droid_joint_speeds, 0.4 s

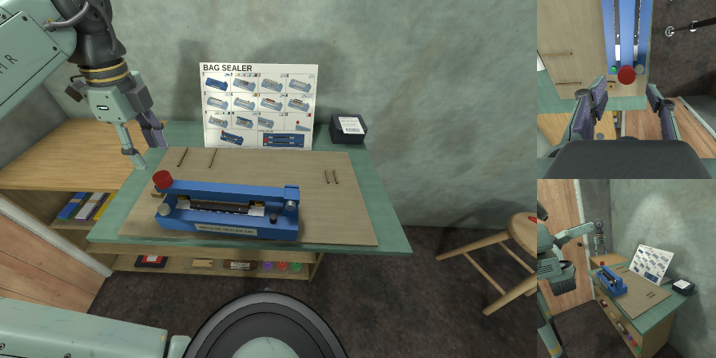R joints -89 113 66 100 -118 -108 78, 591 239 238, 0 0 -100, -99 14 0, 62. Torso joints 608. Base. Camera 236 -3 518, 69 -2 -73, -4 -100 0

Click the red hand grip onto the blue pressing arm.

done
